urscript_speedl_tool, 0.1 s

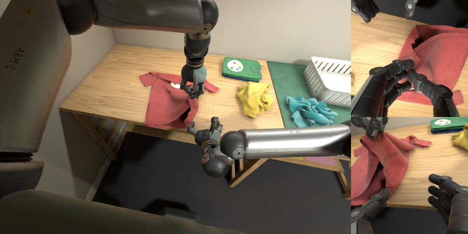R 117 529 366, 2 46 89, 99 9 -7, 68, tips 0 -44 144, 23 43 147, 0 42 146, -23 42 146. L 69 441 474, 3 99 10, -100 2 7, 0, tips 0 5 143, 23 -2 144, 0 -11 148, -23 -2 144. Base. Head 10 52. Camera 600, 0 79 61, 100 0 0

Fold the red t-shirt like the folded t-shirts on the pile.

speedl(in_tool([-0.020, -0.084, 0.027, 0.12, 0.14, -0.19]), a=5) # right
rq_move(117) # right
set_thumb([0.000, 0.000, 0.000]) # right
set_index([0.000, 0.000, 0.000]) # right
set_middle([0.000, 0.000, 0.000]) # right
set_ring([0.000, 0.000, 0.000]) # right
speedl(in_tool([0.004, 0.008, -0.004, 0.03, 0.08, 0.01]), a=5) # left
rq_move(255) # left
set_thumb([0.000, 0.000, 0.000]) # left
set_index([0.000, 0.000, 0.000]) # left
set_middle([0.000, 0.000, 0.000]) # left
set_ring([0.000, 0.000, 0.000]) # left
set_base([0.000, 0.000, 0.00])
set_head([0.00, 0.00])
